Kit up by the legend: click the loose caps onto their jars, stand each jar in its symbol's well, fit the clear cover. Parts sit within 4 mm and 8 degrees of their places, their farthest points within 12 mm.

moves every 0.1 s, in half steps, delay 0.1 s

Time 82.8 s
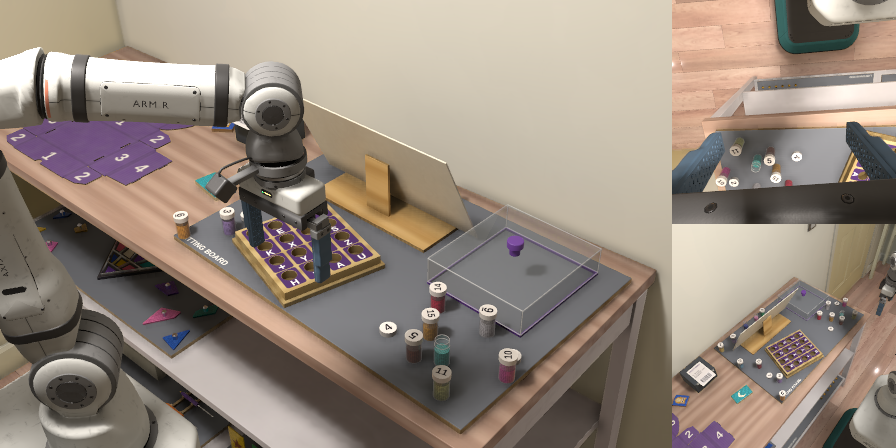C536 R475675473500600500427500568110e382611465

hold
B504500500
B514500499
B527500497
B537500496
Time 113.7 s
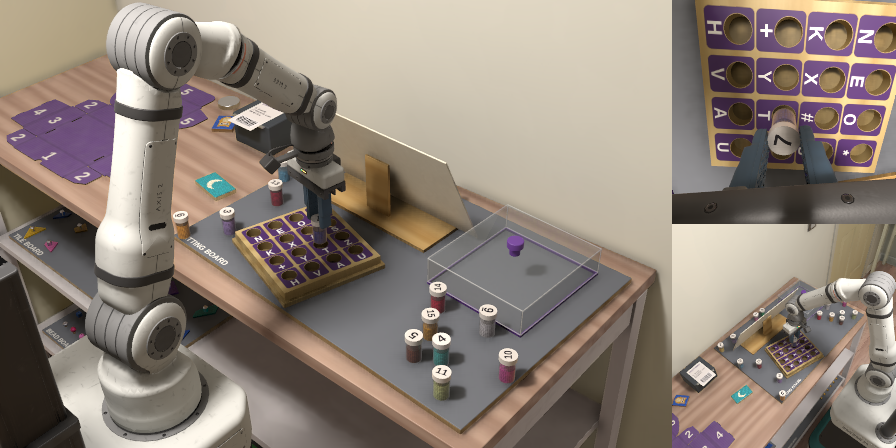C536 R481729570500600500440499580027e435615510

R500500500
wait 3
R500512500
R500524500
R500530500
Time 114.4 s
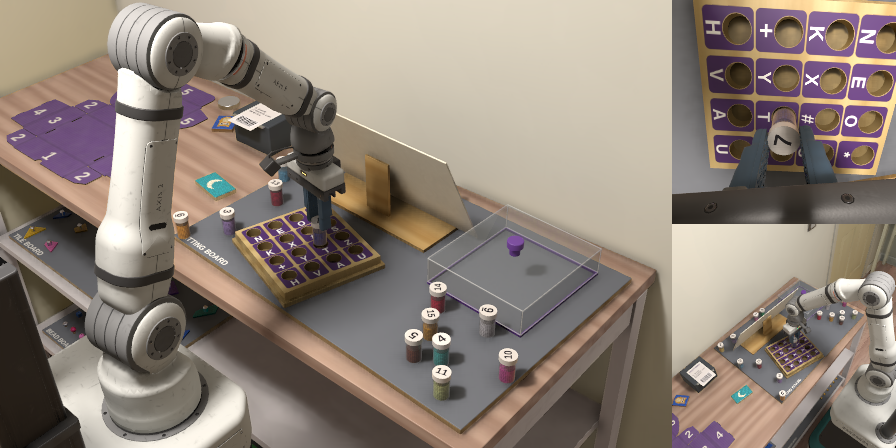C536 R481731570500600500440499580027e436615511

R500524500
R500514500
hold
hold
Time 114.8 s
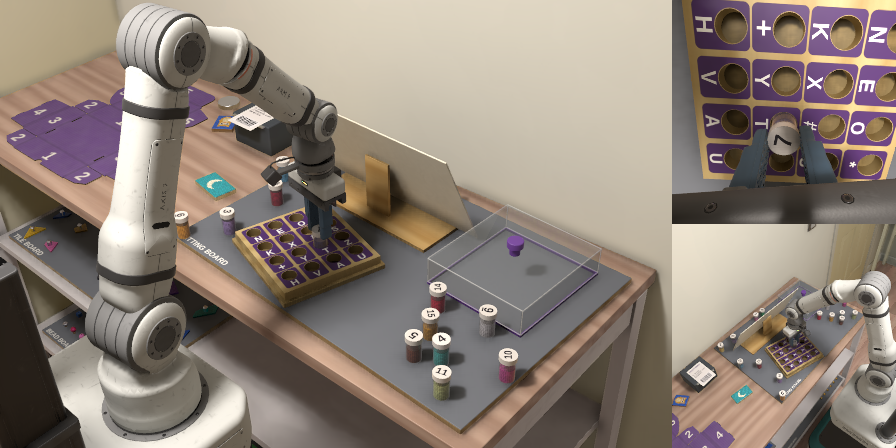C536 R481735570500600500440499580027e438616513

hold
R500500500500498500510
R500500500500498500508
R500500500500500500500
hold
R502484498
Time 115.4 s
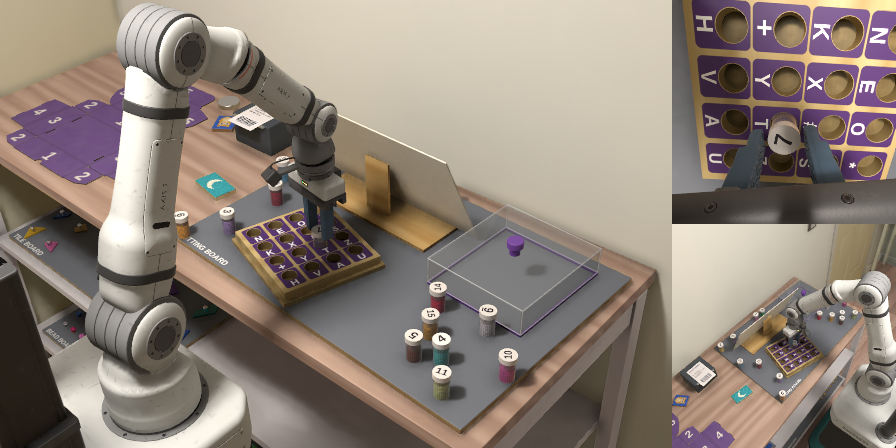C536 R481735570500600500440499580035e438616513

R504458496
R522448480
R554458455
R578478434
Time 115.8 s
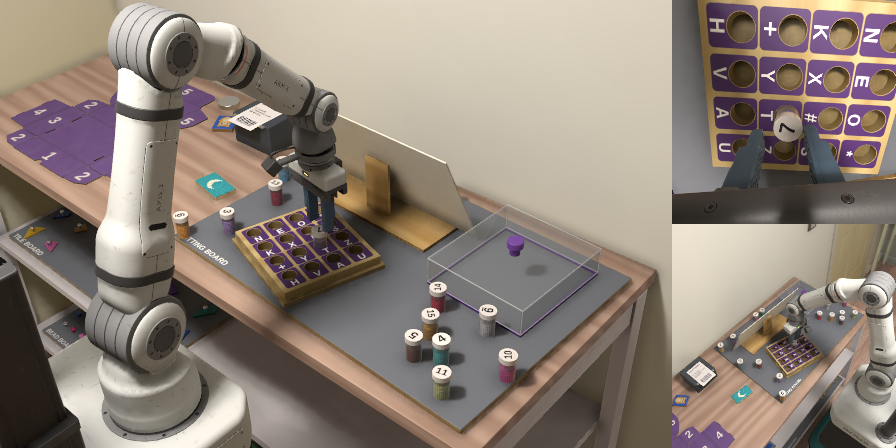C536 R484727567500600501440499580035e436614508

R586490428
R584498428
R586502428
R585506426
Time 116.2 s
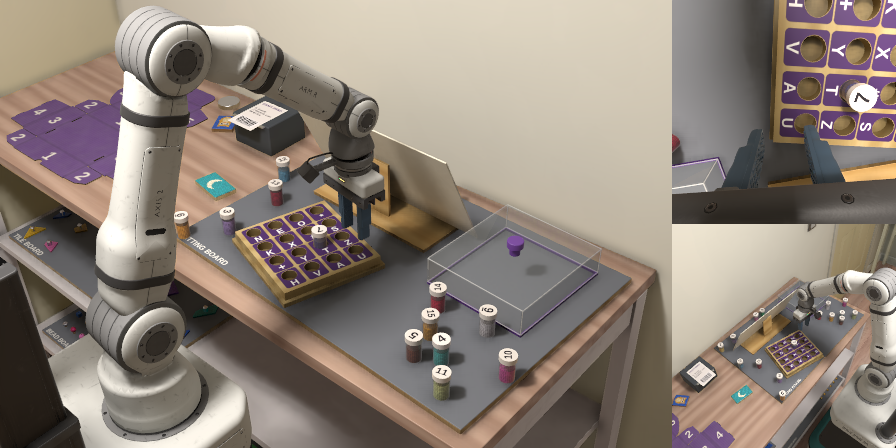C536 R502725552499600501440499580035e442615504

R585508426
R586510428
R586514428
R576522435
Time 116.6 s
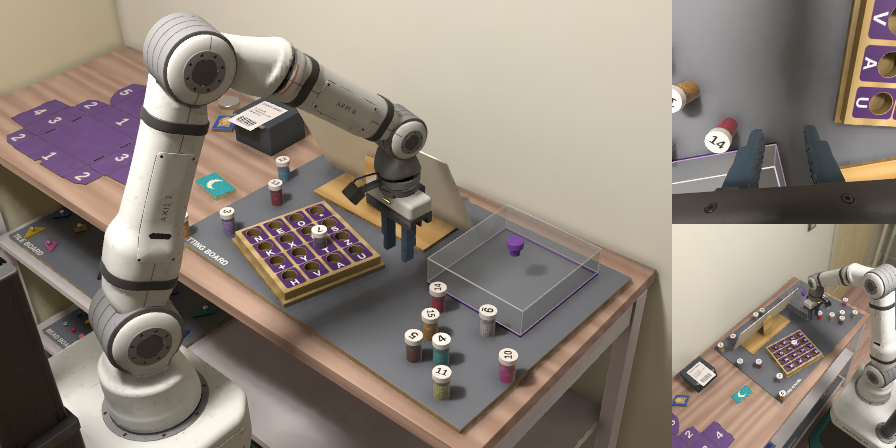C536 R522727535499600501440499580035e452617502

R560528450
R537528470
R515520487
R504510498
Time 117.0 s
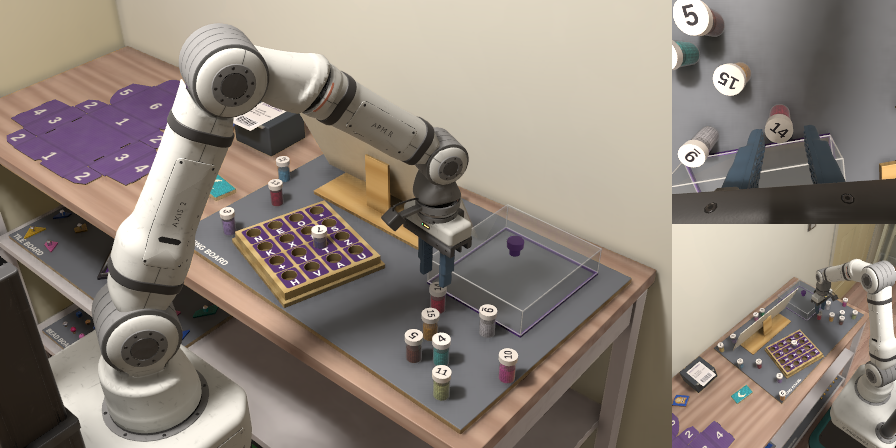C536 R530732528499600500440499580035e459621501

R500504500
hold
hold
hold
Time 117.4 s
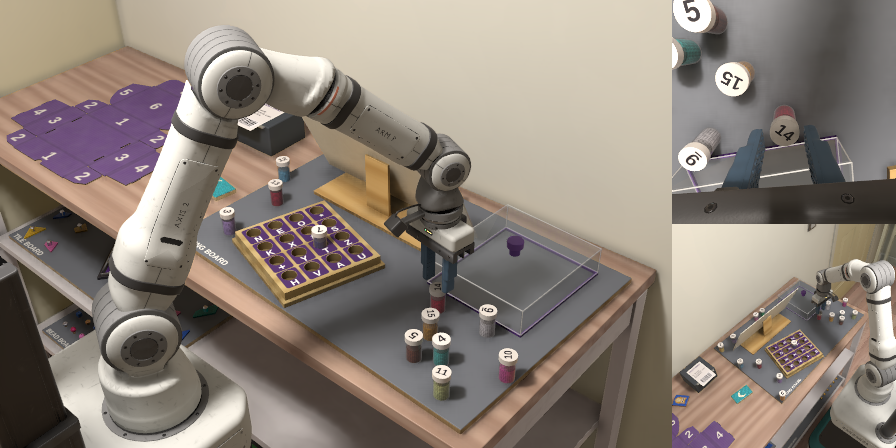C536 R531733528500600500440500580035e459621501

R498512500
R500524500
R500524500
R500518500
hold
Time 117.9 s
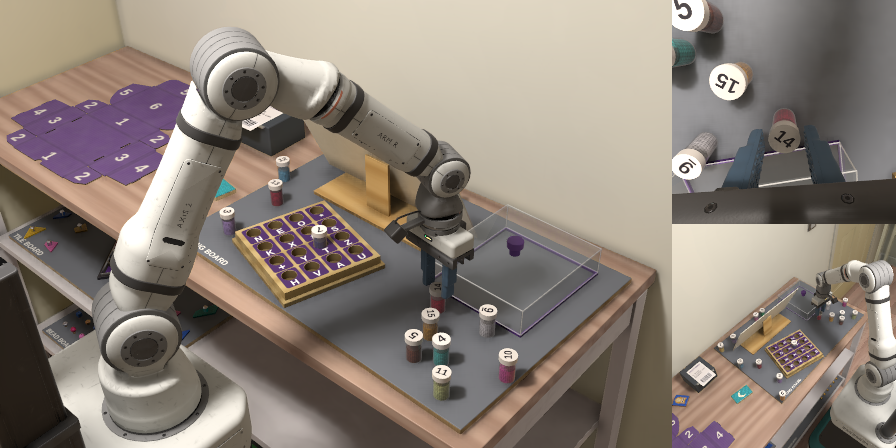C536 R531738528500600500440500580035e461622502

hold
hold
R500500500500500500488
R500500500
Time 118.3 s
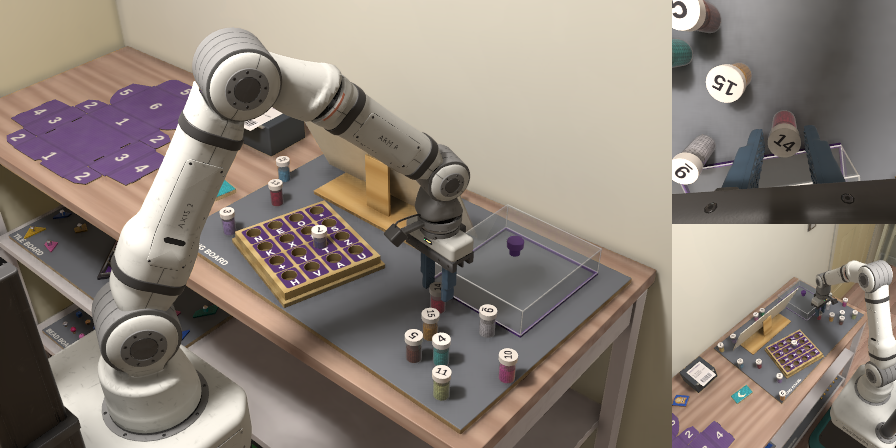C536 R531738528500600500440500580028e462622502

hold
hold
R498494500
R491474507
R479452514
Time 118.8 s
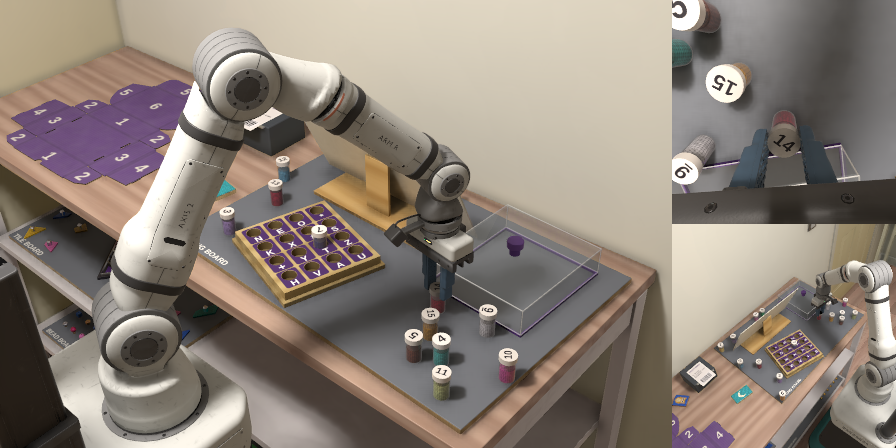C536 R530736528500600500440500580027e460621502

R455446532
R432454547
R417468558
R411480561
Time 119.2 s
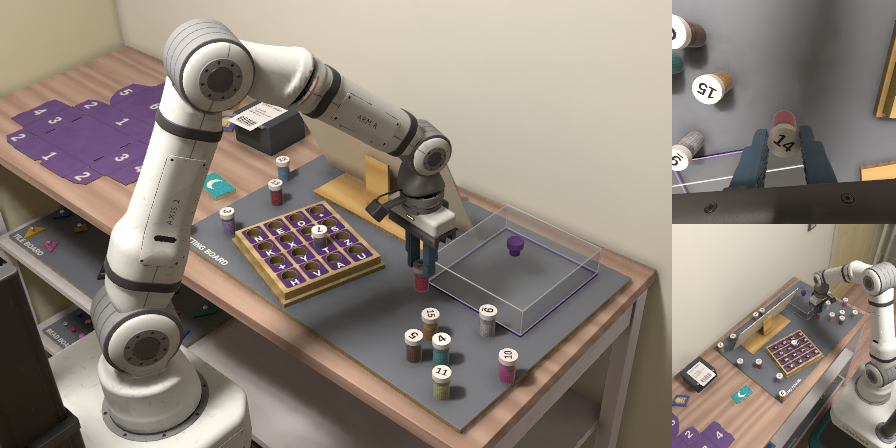C536 R520727536500600500440500580027e448616502

R412492563
R412498563
R412504563
R413506560
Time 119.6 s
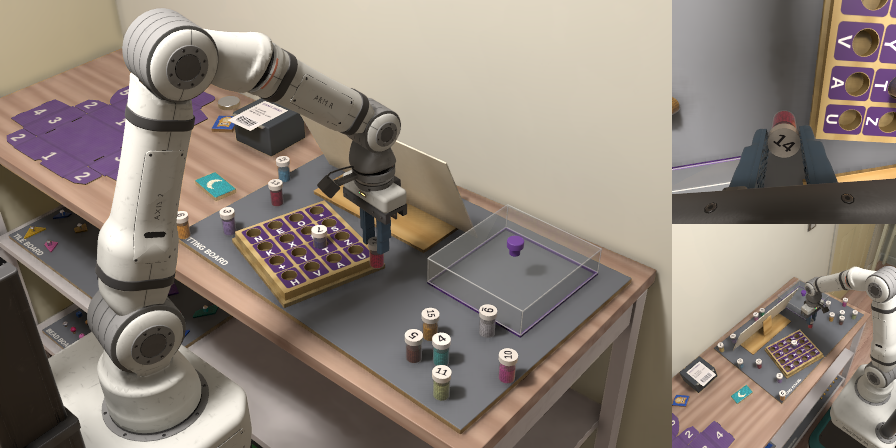C536 R501726549500600500440500580027e439614503

R426510551
R445512539
R470514523
R491512509
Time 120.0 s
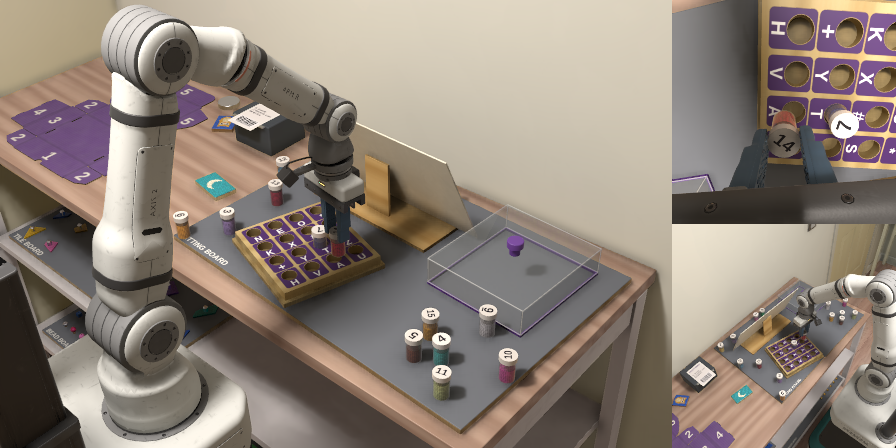C536 R487728559500600500440500580027e435613505

R500506500
hold
hold
R500500500
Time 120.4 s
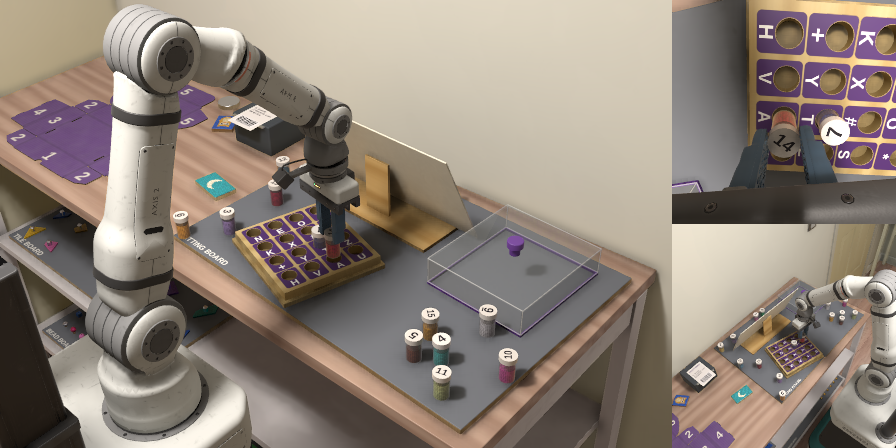C536 R487729559500600500440500580027e435613505

R500502500
R500514500
R500526500
R500530500
R500526500
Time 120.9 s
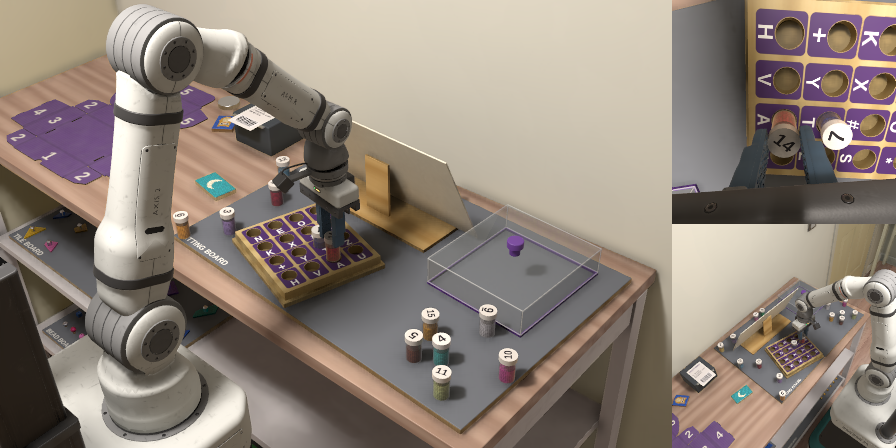C536 R487733559500600500440500580027e437614507

R500516500
hold
hold
R500500500500500500510
R500500500500500500508
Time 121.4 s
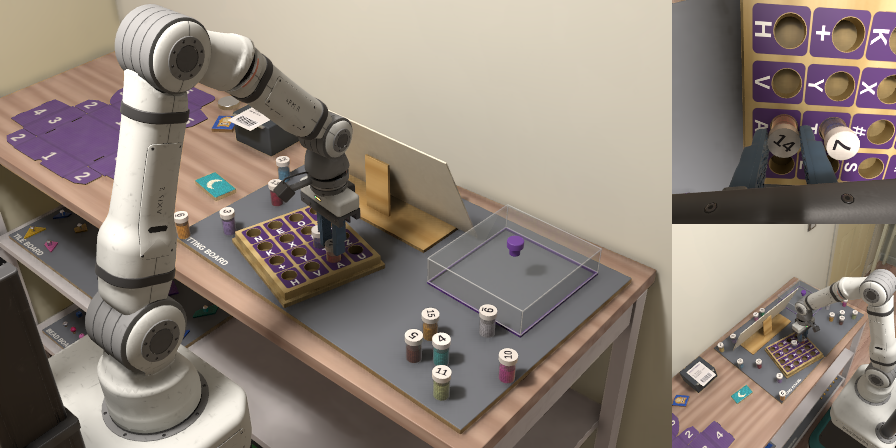C536 R487735559500600500440500580027e438615508

hold
hold
R500496498
R502472498500500498500
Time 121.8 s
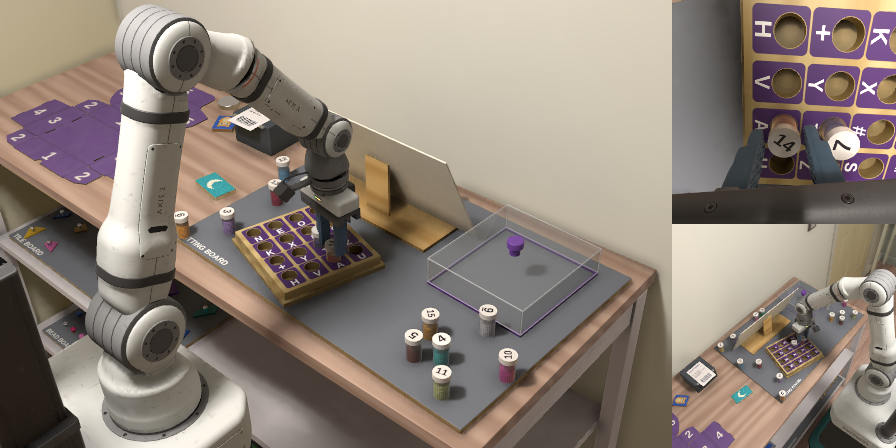C536 R487736559500600500440500580035e438615508

R507450491502500498500
R527448467504500496500
R550464439504500496500
R567480421504500496500
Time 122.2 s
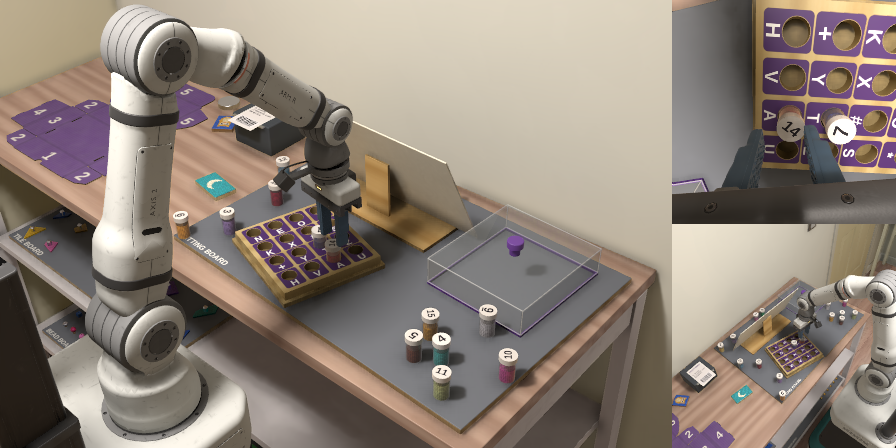C536 R491727554502600502440500580035e434612501

R569492417503500494500
R569500417503500494500
R569504417503500494500
R569506417501500494500
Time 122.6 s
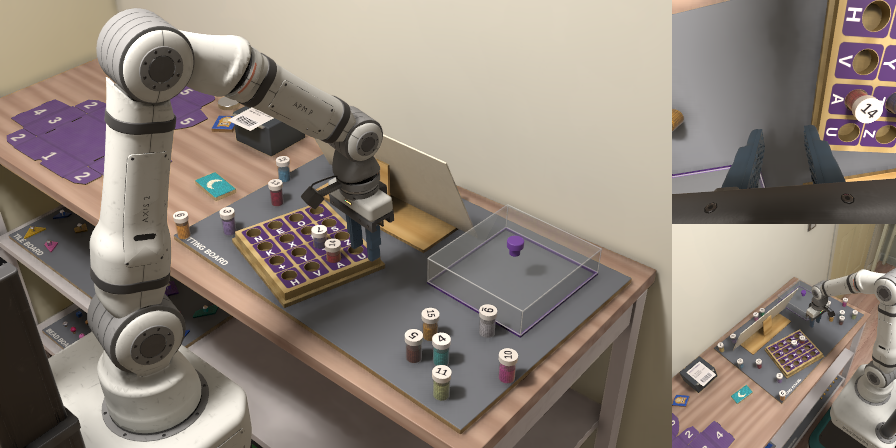C536 R507725535506600506440499580035e436612496

R569508417501500494500
R569512417503500494500
R567518421503500494500
R554526435502500496500
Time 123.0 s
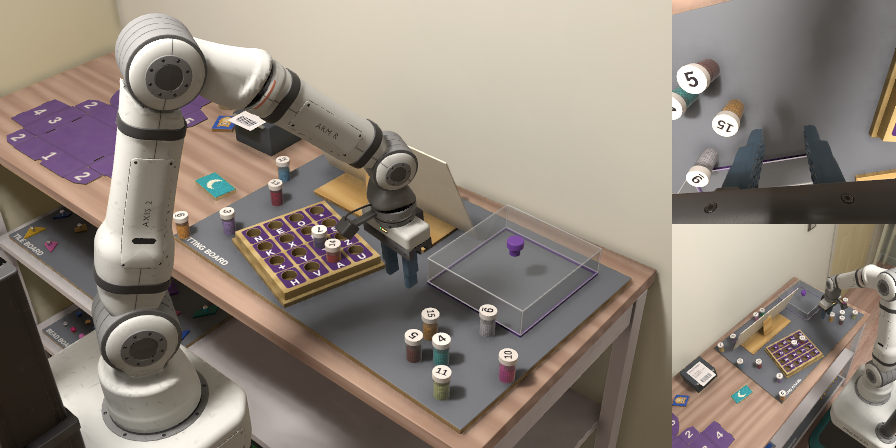C536 R519727520510599508440499580035e443613493

R540530454502500496500
R522524476
R507514491
R500506500
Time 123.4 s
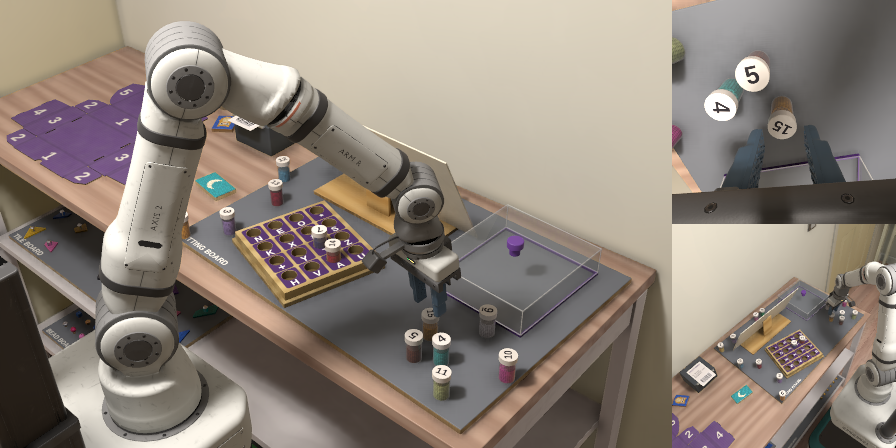C536 R526733512512599509440500580035e449615492

hold
hold
R498500500
R500502500
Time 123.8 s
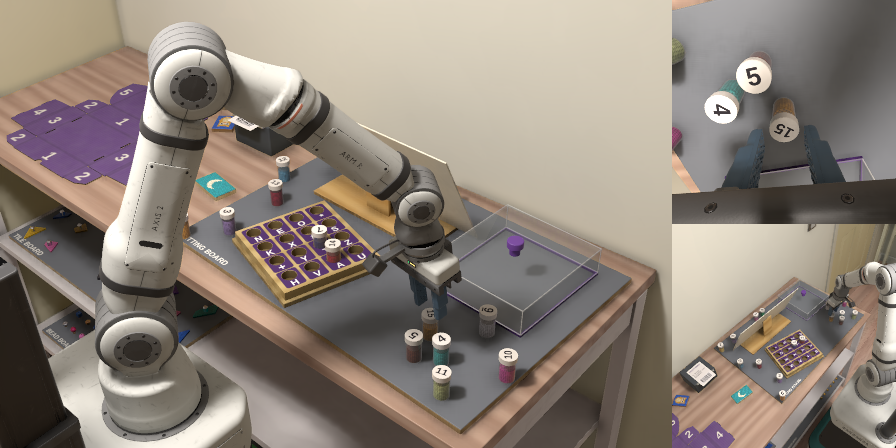C536 R526733512512599509440500580035e449615492

R500514500
R500524500
R500526500
R498518500
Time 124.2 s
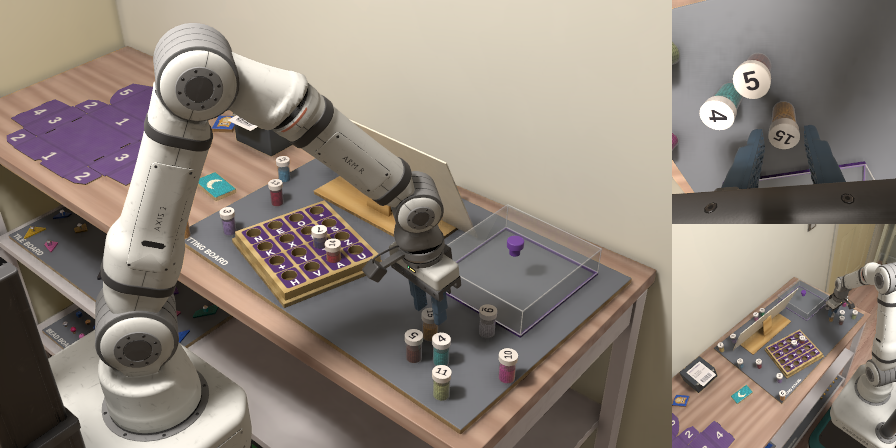C536 R526737512512599509440500580035e451616492

hold
R500502500
R500500500
hold
R500500500500500500488
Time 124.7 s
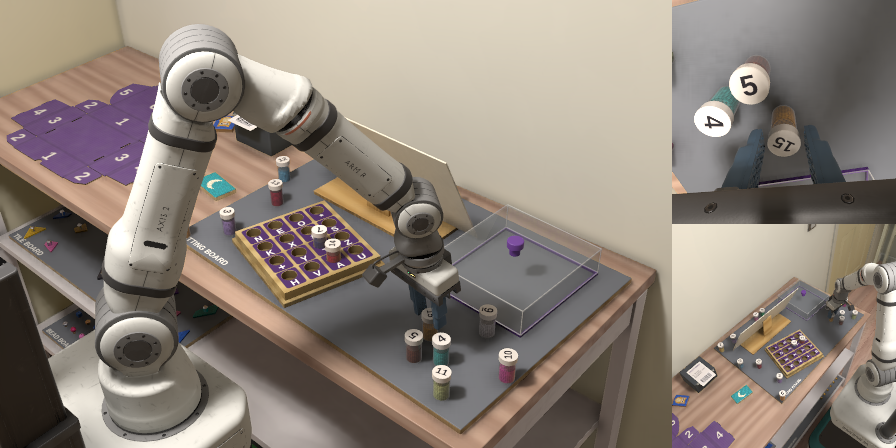C536 R526738512512599509440500580035e452616493

hold
hold
hold
R498496502
R493476511
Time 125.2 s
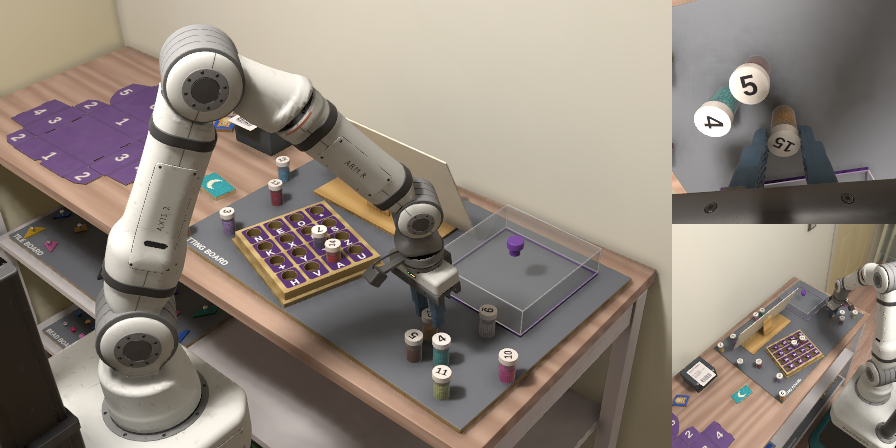C536 R526738512512599509440500580028e452616493

R486458525
R471454551
R459462574
R452472589
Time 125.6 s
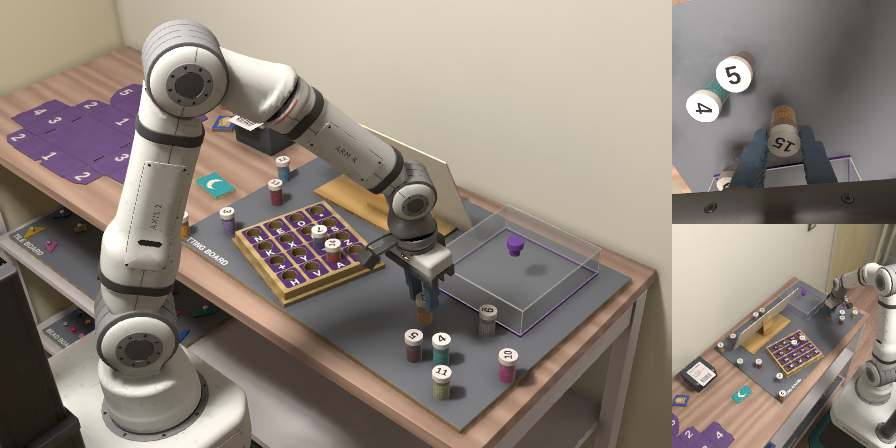C536 R522731519512599509440500580028e444614494

R450480591500500502500
R451486593
R449488593
R449492593
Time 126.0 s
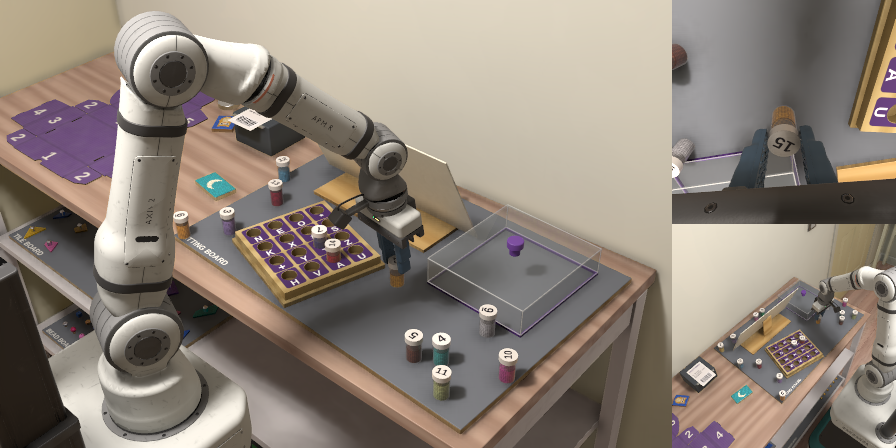C536 R510726541512599508440500580028e438613498

R449496593
R451498593
R451500593
R451500593
